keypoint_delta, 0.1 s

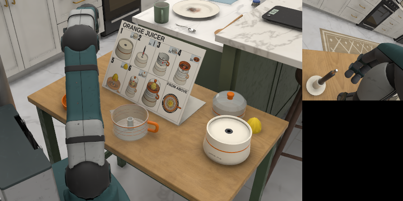R -254 703 1295, 0 100 -1, -11 1 99, 28, tips 15 25 124, 24 68 125, 6 68 125. Base. Camera 879, 0 59 80, 100 1 0

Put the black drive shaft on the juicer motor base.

R477512533501501497497501506t500499500i500500500m500500500 B500500500
